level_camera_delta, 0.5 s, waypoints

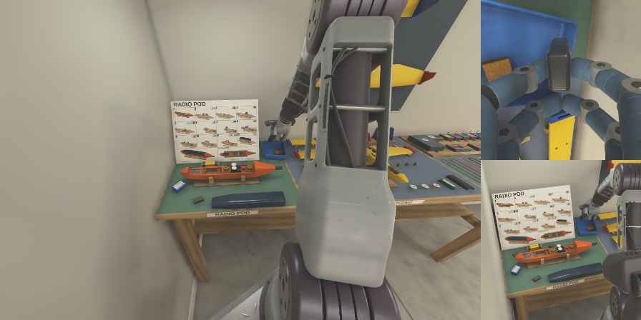R 191 421 753, -8 87 49, -14 -50 86, 14, tips 18 -16 146, 18 14 146, -18 7 143, -18 -6 143. Base. Head -30 38. Camera 1368, 0 61 79, 100 0 0

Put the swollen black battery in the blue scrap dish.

R499511502500500500486t500510496i500488495m500496498r500505498 B500500500
